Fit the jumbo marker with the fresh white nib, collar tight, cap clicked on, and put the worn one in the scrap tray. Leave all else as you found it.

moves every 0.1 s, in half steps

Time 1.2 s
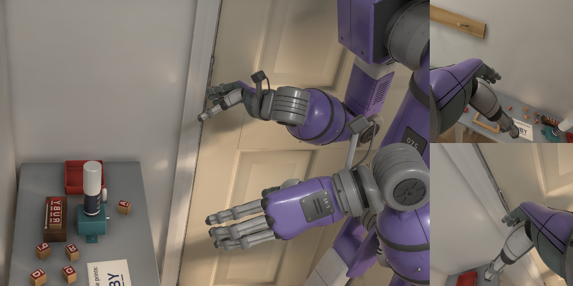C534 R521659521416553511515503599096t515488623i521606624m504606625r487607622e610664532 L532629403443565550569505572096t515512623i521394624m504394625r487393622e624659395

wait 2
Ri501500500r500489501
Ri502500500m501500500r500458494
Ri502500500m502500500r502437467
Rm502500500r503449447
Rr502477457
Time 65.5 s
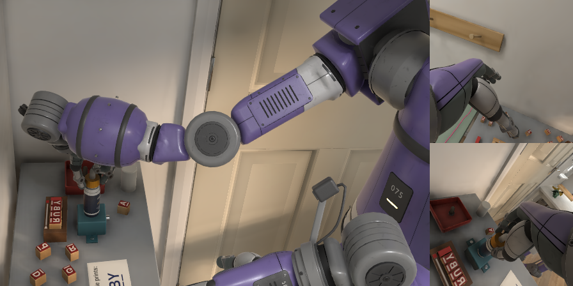C534 R466685476500600500572500569029t516524625i525568626m507567626r490543555e521633449 L515629367443565550569505572096t515512623i521394624m504394625r487393622e607659358

R500500500500442500500t499497500i499505500r500499505
R501500502500416500500r500499505e569576504
R501500502500396500500t500501500i499500500m500500499r500499505e584594529
R502502499500388500500r500499505e588590548
R502502499500386500500r500499505
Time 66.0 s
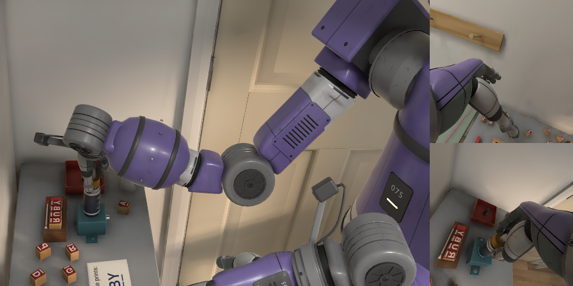C534 R466685476500600500496500600033t515522625i524571626m507571625r490541563e539652452 L515629367443565550569505572096t515512623i521394624m504394625r487393622e607659358

R502500499500388500500t500500499
R501500502500386500500e569554587
R498498504501388502500e551538642
R499500503500386500500e539518662
R501500502499388498500
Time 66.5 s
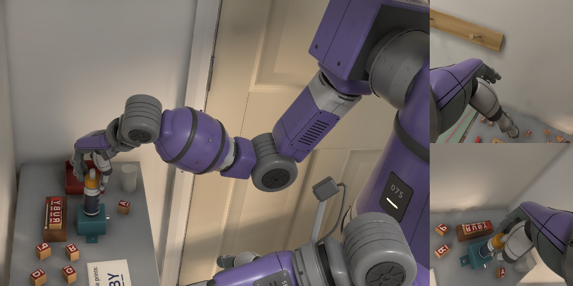C534 R466685475500600501412500547033t515522624i523571626m507571625r490540566e554663479 L515629367443565550569505572096t515512623i521394624m504394625r487393622e607659358

R501500502497384499500
R498498504497388499500
R497498506497388499500
R497498506497390499500
R495496507497390499500
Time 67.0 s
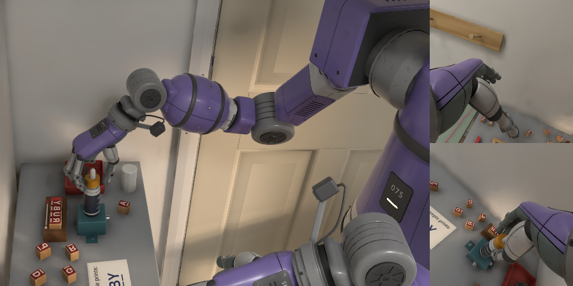C534 R467685475501600502414501449033t515522624i523571626m507571625r490540566e555655508 L515629367443565550569505572096t515512623i521394624m504394625r487393622e607659358

R494496506497402499500
R492494507496422500500
R494496506497452502500
hold
hold
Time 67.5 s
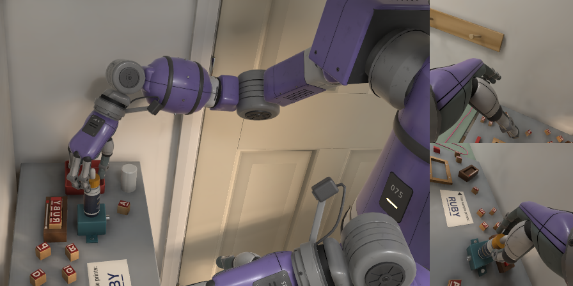C534 R466685476499600500448500415033t515522624i523571626m507571625r490540566e547646516 L515629367443565550569505572096t515512623i521394624m504394625r487393622e607659358

hold
hold
R498500501500502500500t500502500i500497500m500498500
R500500500500504500500t500504500i500495500m500496500
R500500500500510500500i500495500
R500500500500516500500t500504501i500494500m500496501
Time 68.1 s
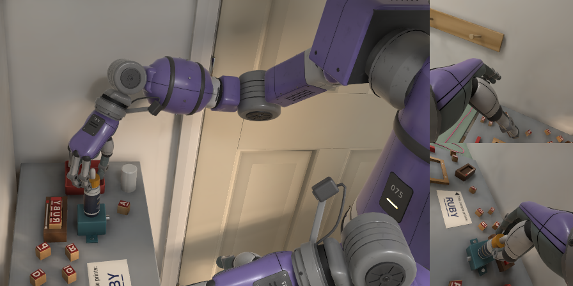C534 R466685476499600500443500418026t515525624i523566626m507567625r490540566e547646516 L515629367443565550569505572096t515512623i521394624m504394625r487393622e607659358

R500500500500532500500t500499500i500494500m500496500e520518491
R500500500500550500500i500499500m500495500
R500502500502574499500t500505499i500498499m500498499
R500502500502594499500t501512498i499495498m499496498r500500498e538546454
R502502499500602500500t501518496i499491497m499493497r500500497
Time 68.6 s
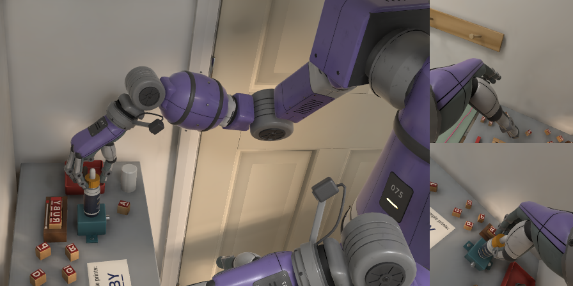C534 R466685476500600500406500465023t515527624i524564625m506566625r490540565e555654510 L515629367443565550569505572096t515512623i521394624m504394625r487393622e607659358

R500500500500602500500t502518495i499490497m499491496
R500500500500604500500m500490496r500500497
R500500500500606500500r500500497
R500500500502606499500t502516496
R499500498502602499500r500501497
